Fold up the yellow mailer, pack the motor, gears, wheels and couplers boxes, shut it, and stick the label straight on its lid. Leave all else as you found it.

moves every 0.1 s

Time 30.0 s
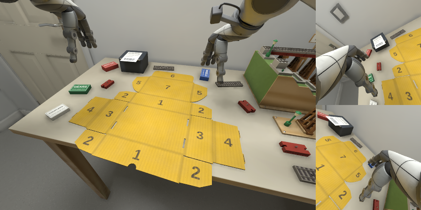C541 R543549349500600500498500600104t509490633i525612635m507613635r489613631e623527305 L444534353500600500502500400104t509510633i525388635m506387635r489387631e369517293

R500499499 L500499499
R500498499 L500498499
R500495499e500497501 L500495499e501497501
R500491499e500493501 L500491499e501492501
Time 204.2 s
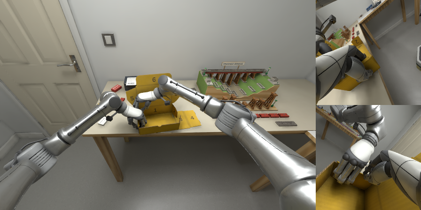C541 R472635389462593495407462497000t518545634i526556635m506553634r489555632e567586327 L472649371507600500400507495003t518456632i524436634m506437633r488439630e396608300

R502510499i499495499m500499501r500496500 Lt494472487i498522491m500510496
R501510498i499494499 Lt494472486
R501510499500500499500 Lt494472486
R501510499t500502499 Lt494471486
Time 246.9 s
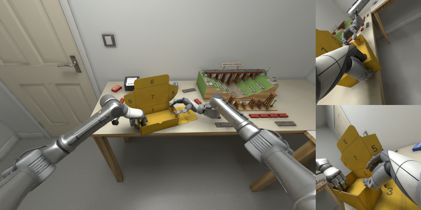C541 R524637397409528470462471588035t516532633i524582635m507583635r491584631e595604310 L474649371503600501405504468003t517458633i525438634m506438633r489437630e395612296

L502503500497500508500t496469485i497517493m500513493
L502503501497500508500t496469485
L501505501497500508500t496469485
L501506500498500508500t496468484
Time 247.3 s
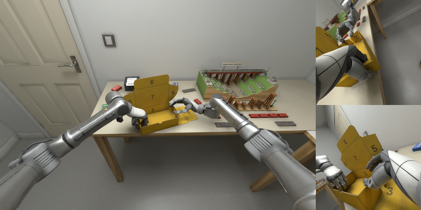C541 R524637397409528470462471588034t516532633i524582635m507583635r491584631e595604311 L474649372493600498405493468003t517458633i525439634m507439632r489438629e398609302

L501507500498500508500t496468484
L500508500497500507500t496467484i497515494
L500509500497500507500t496467483
L500510500497500507500t496467483
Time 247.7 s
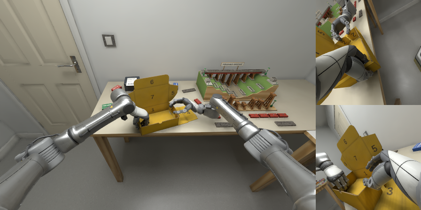C541 R524637397409528470462471588034t516532633i524582635m507583635r491584631e594604311 L475649372483598495407482469003t517459633i524440634m507439631r489439629e401607306

L500511500497500508500t496466483
L499512500497499507500t505462480i498518492m499506499r500500501
L499512500498499505500t505462480
L498511500499500502500t505462480
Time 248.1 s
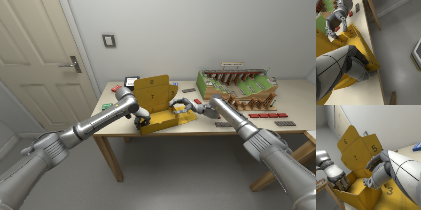C541 R524637398409528470462471588034t516533633i524582635m507583635r491585631e594604312 L475650372474596492409473469004t517460633i520441633m506440632r489439630e404605309

Lt505462480m499507498r500502500
Lt505462480
Lt505462480
Lt505462480r500502499
Lt505462480
Lt505462480
Lt503470487i502515494m500505499
L498509500500500499500t501489497i501505499m500502500r500501500
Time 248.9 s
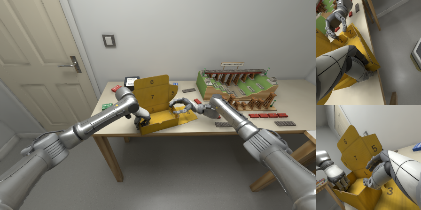C541 R524637398409528470462471588034t516532633i524582635m507583635r491585631e594604312 L475650373475596492409474469004t517461633i522441633m506440633r489440630e404605309

L498507500500500498500t500501500i499500500m500499500r500499500
L499505500500500497500i498499500
L499502500501499497500i499499500m500498500r500498500
L500498500502499497500t500500499i499499500r500498500
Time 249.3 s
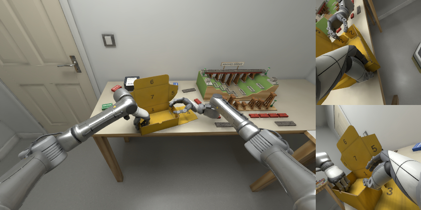C541 R524637397409528470462471588035t516531633i524582635m507583635r491584631e595604311 L475650372479598493408478468008t516463634i520439634m506438633r489439630e403606307

L500497500501500497500t500502499i499497500m500497500r500496500
L500496500501500496500t499507500i500491500m500491501r500491501
L500496500501500496500t499509500i501487500m500491501r500490501
L500497501501500497500t499507501i504486501m501493502r500492501
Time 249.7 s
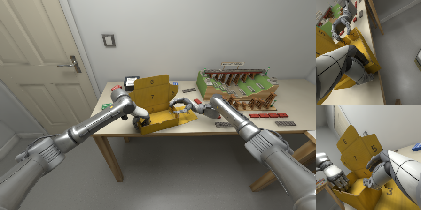C541 R524637397409528470462471588035t516531633i524582635m507583635r491584631e595604310 L475649372484599495407484468026t515471634i520428634m506429634r489430630e401607305

L500497501501500497500t499503501i504489501r500496501
Li504498501m501499501
L500500500t500499500i502504501m500500501
Li501506500
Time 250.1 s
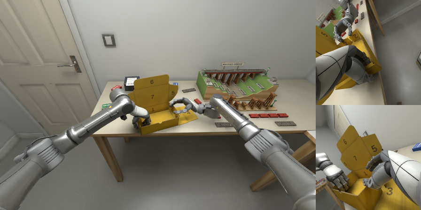C541 R524637397409528470462471588035t516531633i524582635m507583635r491584631e595604311 L476648372486599495406486468030t515472634i525424636m507427635r489427631e401607305

Li500504500
L500500500499500499500t500499500
L499499500495499495500i500501500
L498498500491498490500i500502500r500501500
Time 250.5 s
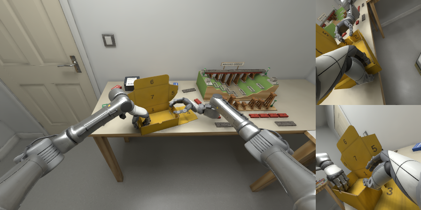C541 R524637397409528470462471588035t516532633i524582635m507583635r491584631e595604311 L476648372490599492406488468028t515471634i525427635m507427636r489427631e401607305

L497498500489498488500m500502499
L497497500489497488500t500499500
L497497500489497488500r500501500
L497498500488497488500t500499500i500501500m500501500r500501500
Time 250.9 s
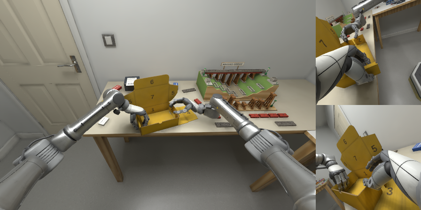C541 R524637397409528470462471588035t516532633i524582635m507583635r491584631e595604310 L475646371511596474406501465026t515470634i525429635m507428635r489427632e400608304

L497499500488497488500t500496499i500502499
L498499500489497488500t501492498i499504499m500502499
L498499500489498488500t501490498i499506499m500504499r500502499
L498499500488498488500t500495499i500503500m500502499
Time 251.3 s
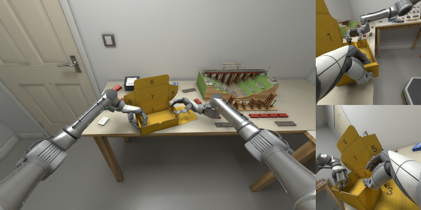C541 R524637397409528470462471588035t516532633i524582635m507583635r491584631e595604310 L475645370529586458409511460017t516464633i524433635m507430635r489428631e402609304

L498499499488497488500t500494498i500503499m500503499
L498499499490497489500t500495498
L499500499494498494500t500494499i500504499m500503500
L500501500t499495499
